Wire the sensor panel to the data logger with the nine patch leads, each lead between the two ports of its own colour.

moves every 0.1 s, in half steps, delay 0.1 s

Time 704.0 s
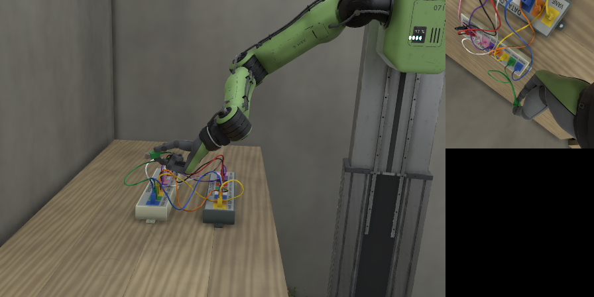C517 R463589525400501510502599514004t516534624i517559626m507545563r490544556e520536578

Rt502514496i501486495 B495500511
R500502500
R500500500
hold
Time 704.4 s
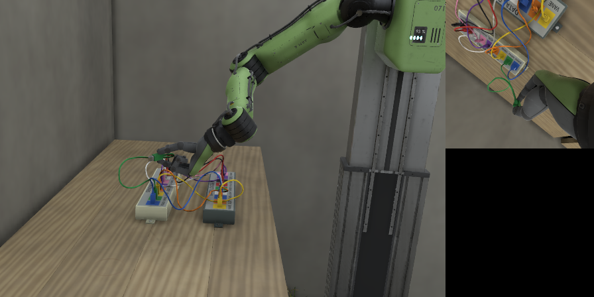C517 R465589523400501506501599514004t516534624i516559626m507545563r490544556e520536578

hold
hold
hold
hold
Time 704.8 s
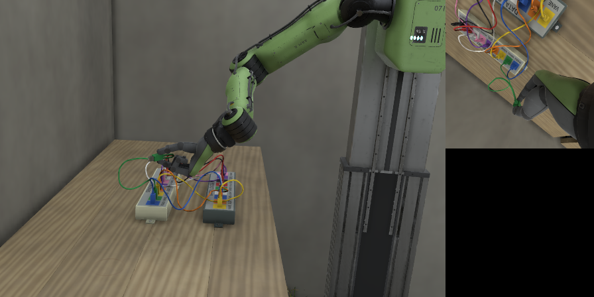C517 R465589522400500506501599514004t516534624i516559626m507545562r490544556e520536577

hold
hold
hold
hold
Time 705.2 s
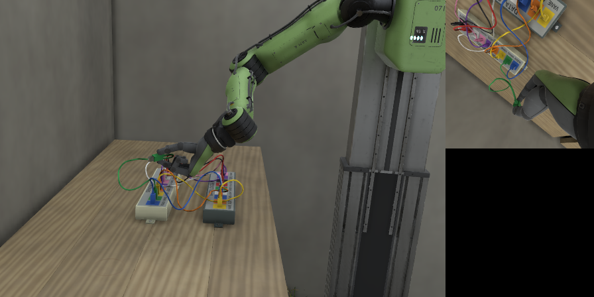C517 R465589522400500506501599514004t516534624i516559626m507545562r490544556e520536577

R504500506502500500500
R516500526512500500500
R532500548524500498500
R551500570536500496500
R561500584542502494500
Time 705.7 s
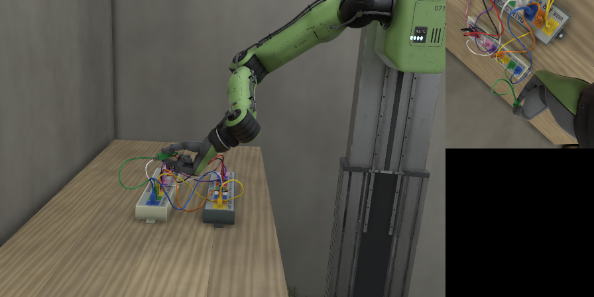C517 R469589527400501505502597523004t516534624i516559626m507545562r490544556e520535580

R563500589544502492500t502516494i502485494
R563502589544502490500t502519493i503482493
R561506588542504488500t503522491i504479491
R559508586542504484500t503524490i505475489
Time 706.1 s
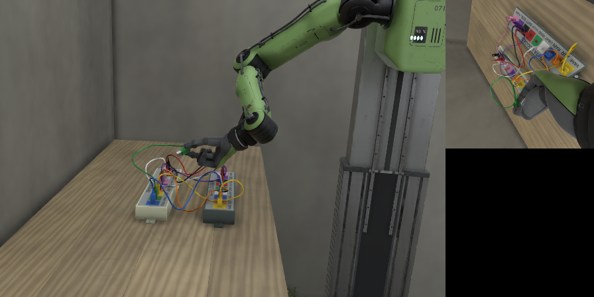C517 R482590546400505507508585553003t516534624i516560626m507545562r490544556e524534589

R559512584542502482500t503526489i505473487
R557516584540500478500t503528487i505470485
R553524582540498474500
R549532578536498472500t502522491i504477490
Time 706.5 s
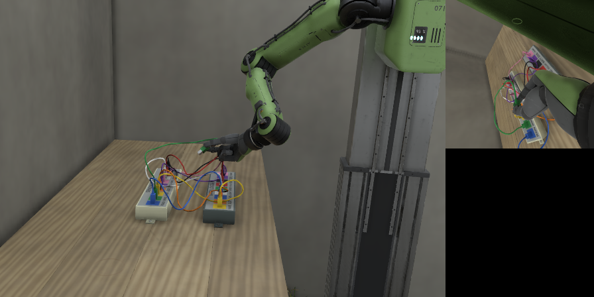C517 R495593565402516510518562576002t516535624i516559625m507545562r490544556e530535598

R539548562530504472500t501513496i501485495
R528564542524512476500t501512496
R516566518512516486500t503514496i500483494
R506560502502514492500t502519493i504479492
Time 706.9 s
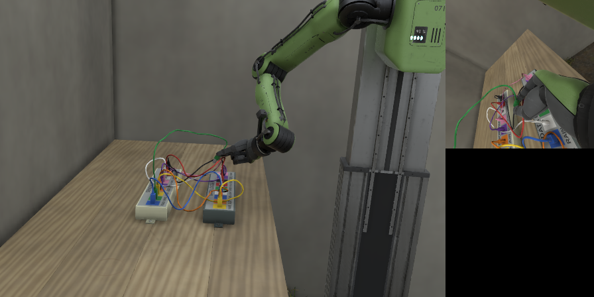C517 R504603579407533519531538587003t515534624i515560626m507545562r490544556e539540604

R502548496498510496500t502522492i504477491
R500534498496506498500t501515495i502484494
R502518500498504498500i500485494
R502506500
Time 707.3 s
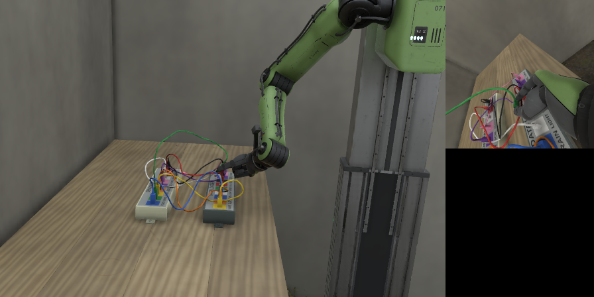C517 R505614579411536526539537584003t513534624i519558626m507545562r490544556e544547600

hold
hold
hold
R500500500
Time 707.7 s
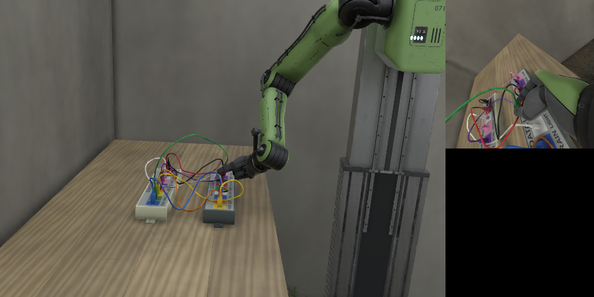C517 R505615579411537527540537584003t513534624i516559626m507545562r490544556e544548599

hold
hold
hold
hold
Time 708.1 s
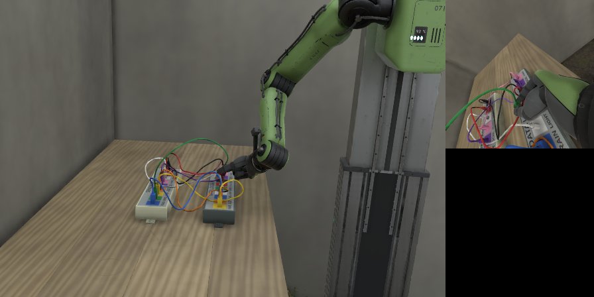C517 R505615579411537527540537584003t513534624i516559626m507545562r490544556e544548599

hold
hold
hold
hold
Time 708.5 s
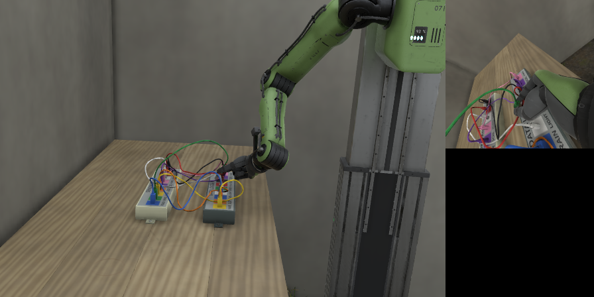C517 R505615579411537527540537584003t513534624i516559626m507545562r490544556e544548599

hold
R500498500508486486500
R500498502518474470500
R500498502520470468500
R500498500520472470500
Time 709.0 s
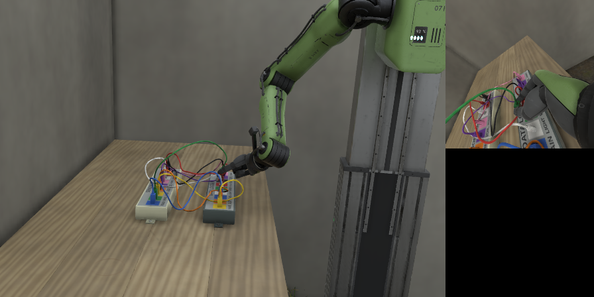C517 R505615579414547519534524591004t513533624i516559626m507545562r490544556e544546601

R498500498518474474500
R500502498516476476500
R500502498514480480500
R500502498512482482500
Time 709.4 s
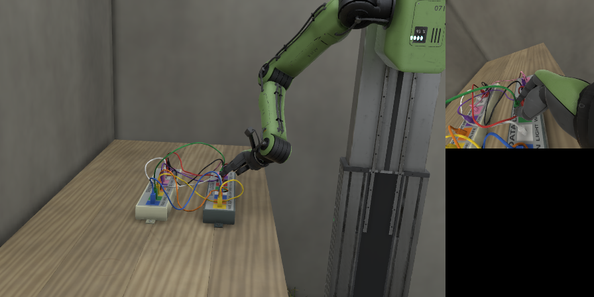C517 R505616578422562510519507598003t513534624i516559626m507545562r490544556e543544603

R500502498510484484500
R500502498508488488500
R500504498508490490500
R500504498506492492500
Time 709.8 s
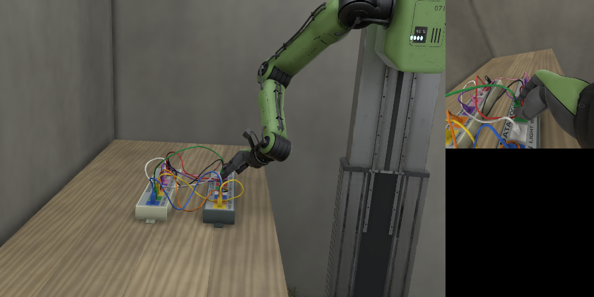C517 R506617578428569507508498600003t513534624i516559626m507545562r490544556e542542604

R500504500504496494500
R500504500
hold
hold
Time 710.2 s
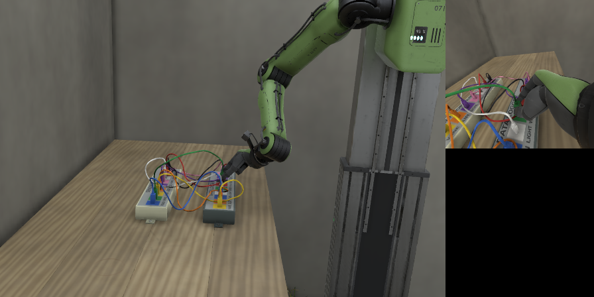C517 R505618578431572507505495600003t513534624i516559626m507545562r490544556e542542604

hold
hold
hold
hold
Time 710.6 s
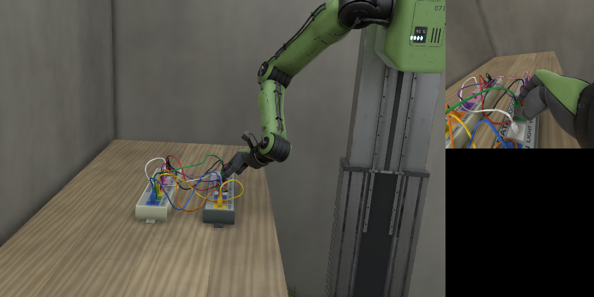C517 R505618578431572507505496600003t513534624i516559626m507545562r490544556e542542604

hold
hold
hold
hold
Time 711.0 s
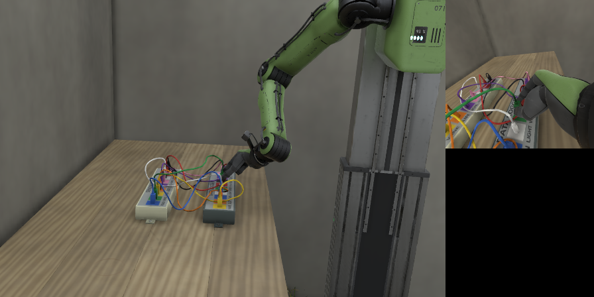C517 R505618578431572507505496600003t513534624i516559626m507545562r490544556e542542604

R500498500e502494500
R498498500500500498500e500494498
hold
hold
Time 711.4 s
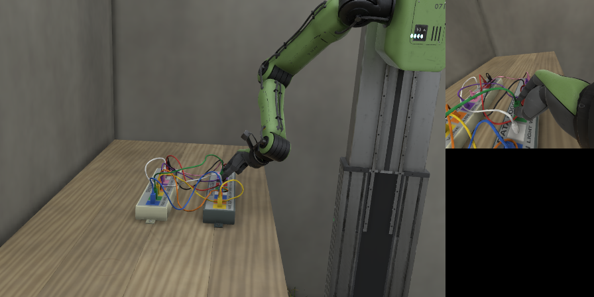C517 R505617578431572507505495600003t513534624i516559626m507545562r490544556e542542604

hold
hold
R504504502488504506500
R508508502480508510500
R506506502484508508500
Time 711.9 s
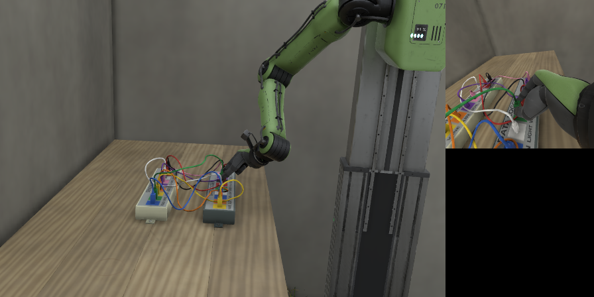C517 R505618578430571505506499600003t513534624i516559626m507545562r490544556e543541604

hold
R502502500500500500500
hold
R500500500
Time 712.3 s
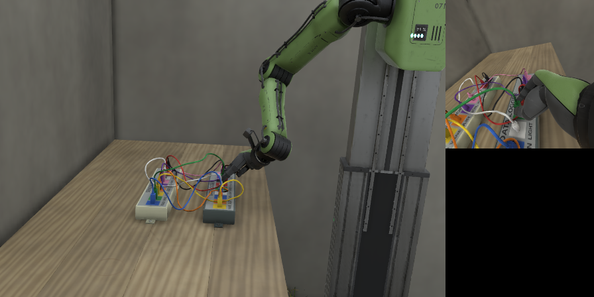C517 R506619578428569503510506599003t513534624i516559626m507545562r490544556e543541605

hold
hold
R500502500500502502500
R500504498502506502500
R500506498
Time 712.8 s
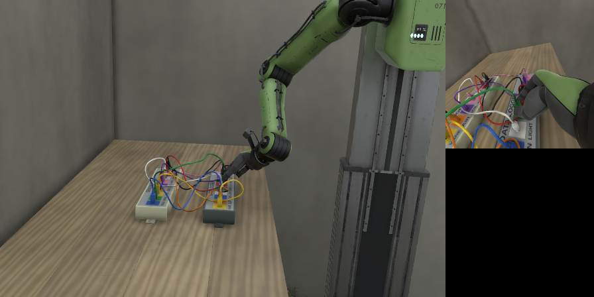C517 R506619578428569504511506599003t513534624i516559626m507545562r490544556e543541605

R500506500
R500506500500502500500
R500508500
hold
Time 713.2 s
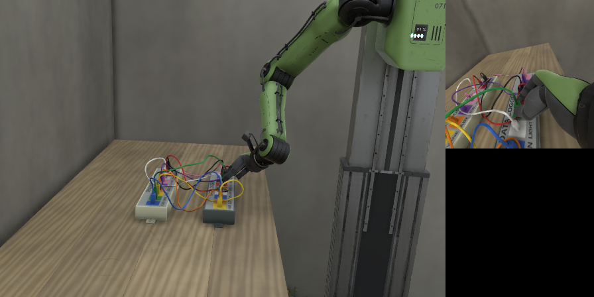C517 R506620578428569506513505599003t513534624i516559626m507545562r490544556e544543604

hold
hold
hold
hold
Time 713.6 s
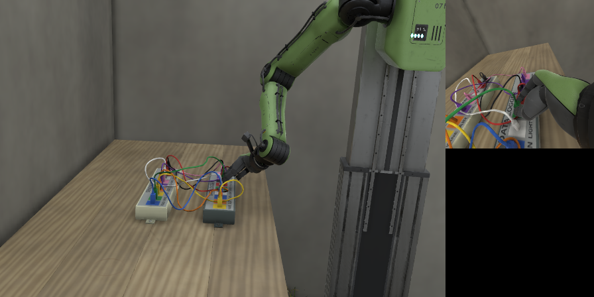C517 R506621578428569506513505599003t513534624i516559626m507545562r490544556e544543603

hold
R500504500500498498500
R498508500
R496510498t503517495i502483494
R496512498498500498500t503520493i503480492
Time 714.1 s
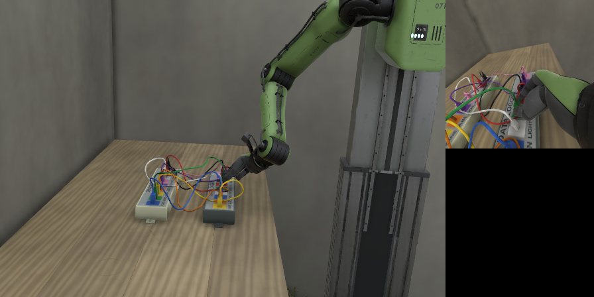C517 R506621578428570506513505599004t514533624i516558625m507545562r490544556e544543603

Rt504523492i504478491
R496506498t504526490i505475489
Rt504529488i505472487
Rt505531486i506470485
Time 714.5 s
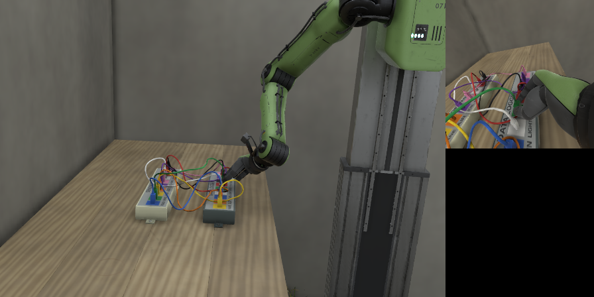C517 R506622578429570505513505599003t514534624i516558625m507545562r490544556e545544603

hold
hold
hold
R496510498
R494514496t507540479i508461477
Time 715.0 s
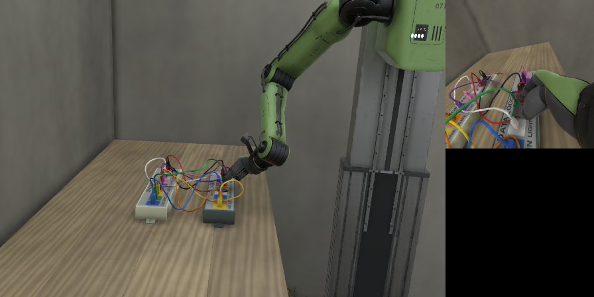C517 R506622578429570505513505599003t514534624i516558625m507545562r490544556e545544603

R494518494498502498500t506541477i508460474
R494522492t506542477i508459474
R492520492
hold
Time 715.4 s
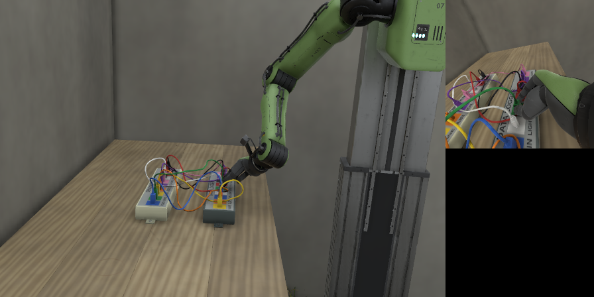C517 R506624577429570507514505599001t514536624i517560626m507545562r490544556e545545602

hold
hold
R496508496498498498500t506535481i507460477m500499501r500499501
R496504498500498498500t503518492i503476489m500498504r500498504
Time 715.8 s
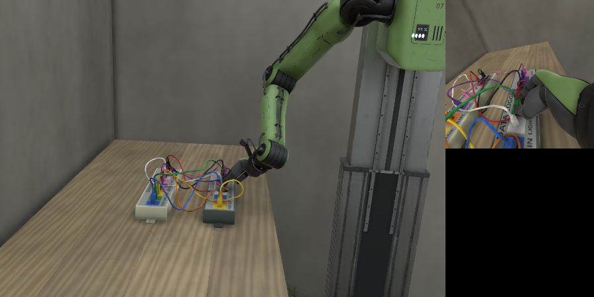C517 R505624577429570506514505599001t515537623i517561626m507545562r490544556e545546601

R496502498t501497500i500498498m499500506r500497509
Rt500490501i497506499m499501508r500499507
R496502498t499489501i495507500m500500506r500499506
Rt499490501i496506500m500499505
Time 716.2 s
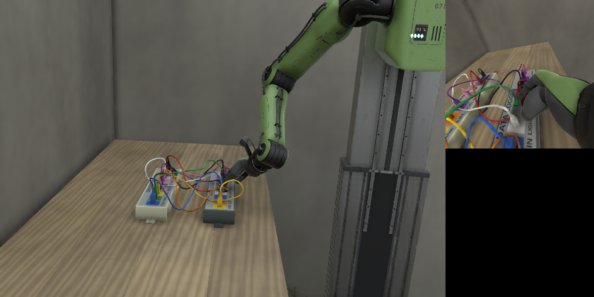C517 R505624577429571506513505599008t515532624i516564625m506545570r490541564e545545602

Rt500492501i498504500m500499503
R500500496t500492501i498503500
R504494494t500492501m500500501
R508486492500498500500t500491501i499501500
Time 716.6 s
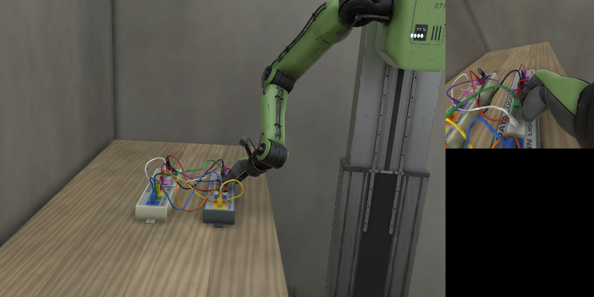C517 R505624578430571506513505599012t515530624i514569625m506544574r490540566e545545602

R516470492502496500500i499500500
R522452494504494500500t500491502i499499500
R524430498504488502500
R524412502504482502500t500502500i500498500
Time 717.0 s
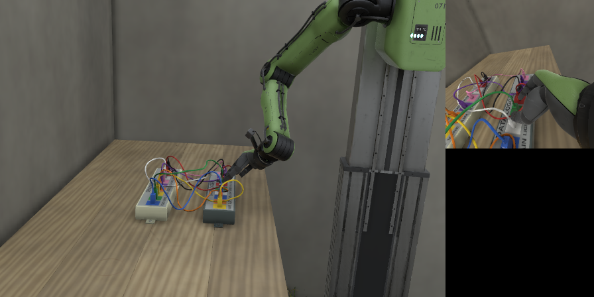C517 R509616576430571504509503600020t515521625i514569626m506544574r490540566e544542604

R522398504504476502500t500505499
R520394504502472502500t500505499
R530410504490482502500
R540436502476498504500t500502500i500499500
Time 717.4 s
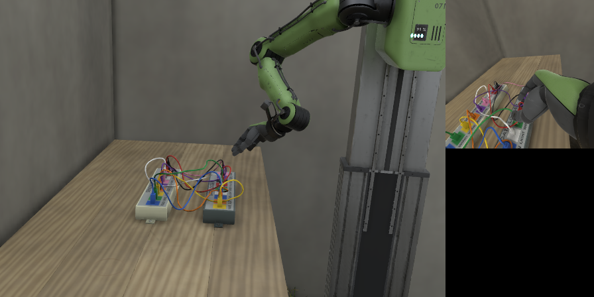C517 R514595576429570492491503600016t515525624i515568626m506544574r490540566e536527611

R542466500466518506500
R540490498462530508500
R536502498464534508500
R532502498468532506500
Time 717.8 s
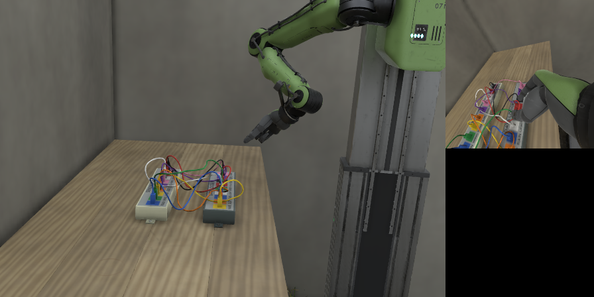C517 R523588576424563486505528596014t515526624i515567626m506544574r490540566e534520614

R524488498480518504500
R514474498490506502500
R506480500
hold
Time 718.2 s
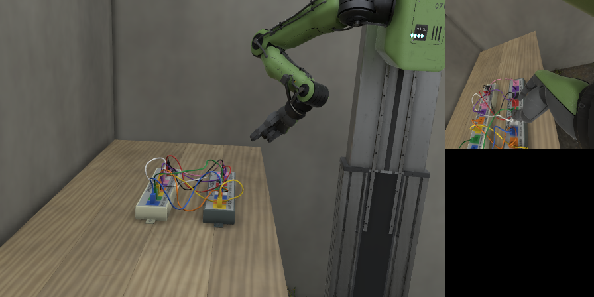C517 R527585575420559486514541590014t515526624i515567626m506544574r490540566e536520616

hold
hold
hold
hold
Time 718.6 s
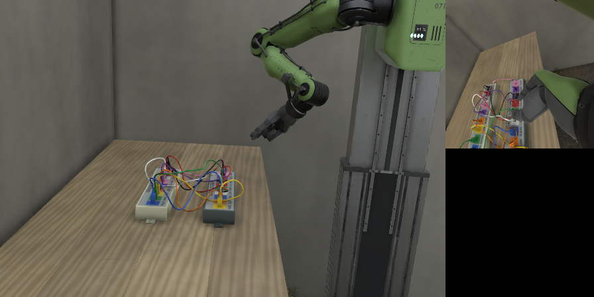C517 R528585575420559486514540590014t515526624i515567626m506544574r490540566e536520616

hold
hold
R500498500500500500500
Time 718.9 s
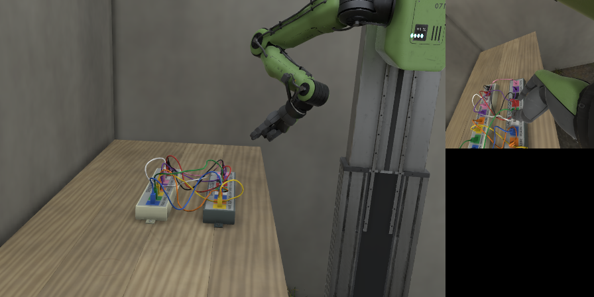C517 R527585575420559486514540590014t515526624i515567626m506544574r490540566e536520616

done
